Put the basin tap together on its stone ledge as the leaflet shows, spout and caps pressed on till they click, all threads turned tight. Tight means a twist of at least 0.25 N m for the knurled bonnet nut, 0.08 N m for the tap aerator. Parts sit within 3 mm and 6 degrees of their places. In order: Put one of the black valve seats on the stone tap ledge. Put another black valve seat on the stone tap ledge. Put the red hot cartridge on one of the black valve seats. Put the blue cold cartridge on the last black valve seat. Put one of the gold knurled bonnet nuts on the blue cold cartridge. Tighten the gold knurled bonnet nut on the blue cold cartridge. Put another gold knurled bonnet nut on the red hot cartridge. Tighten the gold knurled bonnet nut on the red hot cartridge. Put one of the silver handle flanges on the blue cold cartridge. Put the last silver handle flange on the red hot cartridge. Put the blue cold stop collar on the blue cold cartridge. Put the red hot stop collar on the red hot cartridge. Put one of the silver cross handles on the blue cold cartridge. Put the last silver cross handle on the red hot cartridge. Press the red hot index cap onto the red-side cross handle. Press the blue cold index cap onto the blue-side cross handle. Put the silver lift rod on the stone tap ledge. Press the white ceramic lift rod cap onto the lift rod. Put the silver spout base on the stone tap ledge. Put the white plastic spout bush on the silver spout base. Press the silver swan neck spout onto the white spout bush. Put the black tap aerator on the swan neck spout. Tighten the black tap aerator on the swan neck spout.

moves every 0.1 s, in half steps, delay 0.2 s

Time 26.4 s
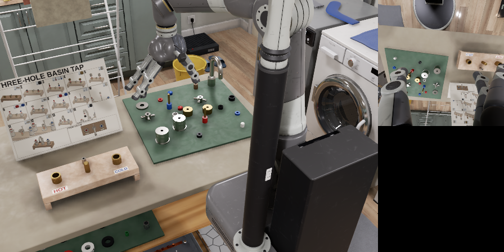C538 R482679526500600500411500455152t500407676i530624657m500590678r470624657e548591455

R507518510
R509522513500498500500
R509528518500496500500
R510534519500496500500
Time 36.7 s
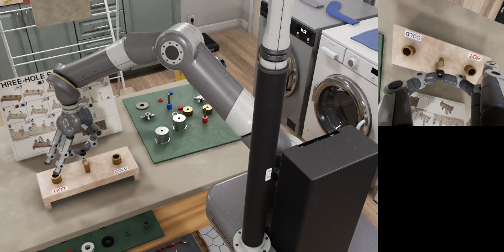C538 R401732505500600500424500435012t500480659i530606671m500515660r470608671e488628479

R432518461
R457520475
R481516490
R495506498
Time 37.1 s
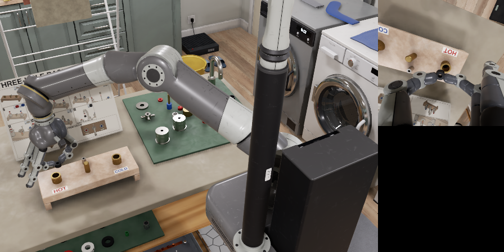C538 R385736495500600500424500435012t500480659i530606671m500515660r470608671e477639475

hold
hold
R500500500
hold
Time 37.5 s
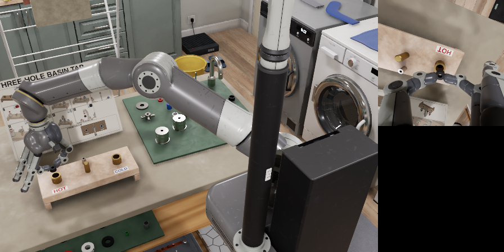C538 R384738494500600500424500435012t500480659i530606671m500515660r470608671e477640475

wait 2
R502506499503500496500
R504514498505500493500
R504520498
R503520501504500498500
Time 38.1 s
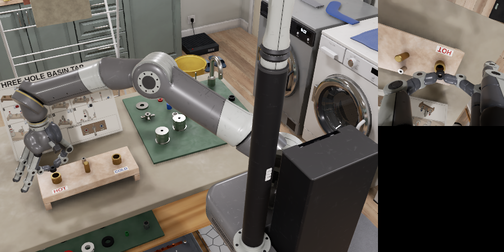C538 R384739494501600501424502435012t500480659i530606671m500515660r470608671e475642474

R503516501
R499514498
R499510498
R500504500
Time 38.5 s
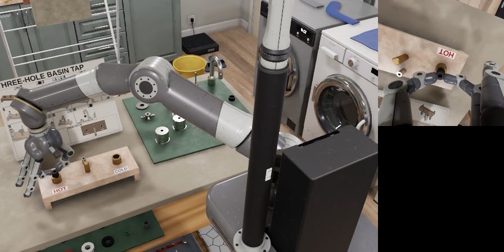C538 R384742494503600503424504435012t500480659i530606671m500515660r470608671e474643474

R500500500
R502500499
hold
R501498502
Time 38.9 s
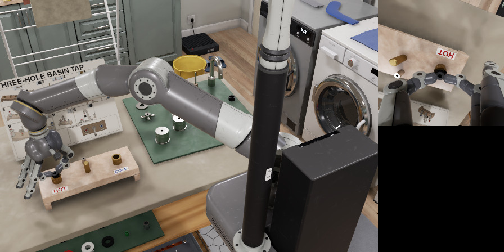C538 R384744494503600503424504435012t500480659i530606671m500515660r470608671e474644474

hold
R501500502
hold
R498500501
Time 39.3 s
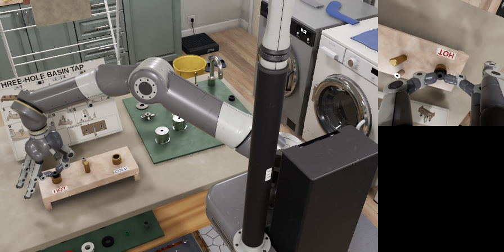C538 R384744494503600503424504435012t500480659i530606671m500515660r470608671e474644474

R500502500
R500504500
R500504500
hold
R500502500
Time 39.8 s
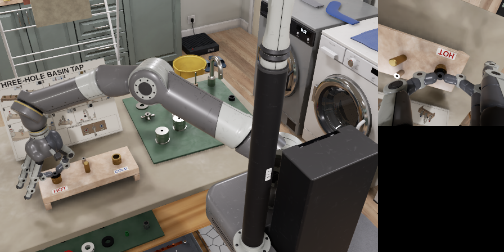C538 R384744494503600503424504435012t500480659i530606671m500515660r470608671e474644474

hold
hold
hold
Rt500506496i500501499m500491496
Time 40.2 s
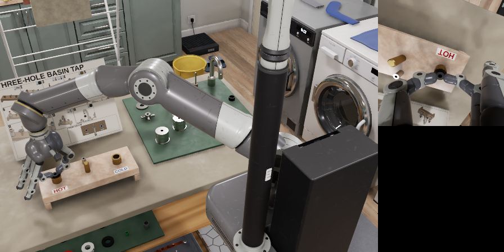C538 R384745494503600503424504435012t500480659i530606671m500515660r470608671e474644474

Rt500499500i500501500m500499500
Rt500498500m500501500
Rt500497500i500501499m500503500
Rt500496500m500505500
Rt500497500i500509494m500505500r500508494
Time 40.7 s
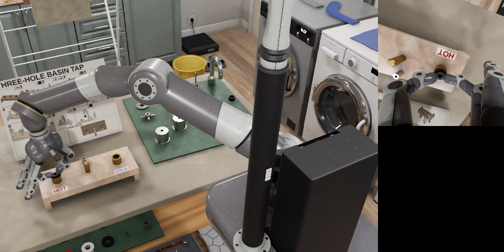C538 R384745494503600503424504435014t500478659i530606671m500516660r470608671e474644474

Rt500499500i500514490r500507495
Rr500513490
Ri500507494
Ri500506495r500506495
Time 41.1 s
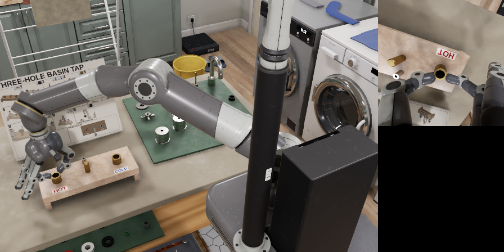C538 R384745494503600503424504435021t500476659i530617663m500521660r470614666e474644474

Rt500501500r500505495
Rr500504496
Ri500504497
R506494503500504500500r500503498
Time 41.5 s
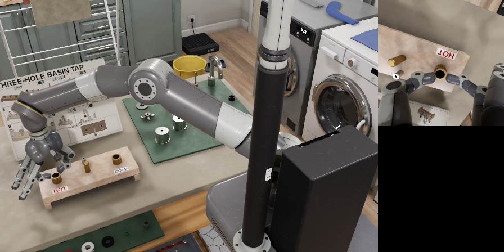C538 R384745494503600503424504435021t500476659i530622660m500521660r470621660e474644474

R514482509500510500500
R530474523500524500500t500497500m500503500
R552472543500544500500
R569474558501560502500
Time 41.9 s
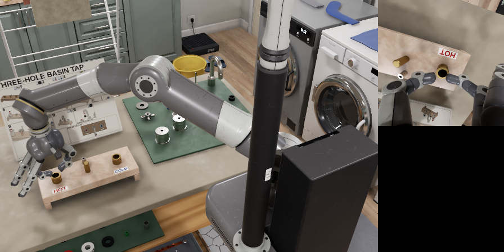C538 R387742496503600503418504443022t500476658i530623658m500521660r470625657e476640475

R579482564501566502500
R585492566501568502500
R582500565501568502500t500500499
R582502565501570502500
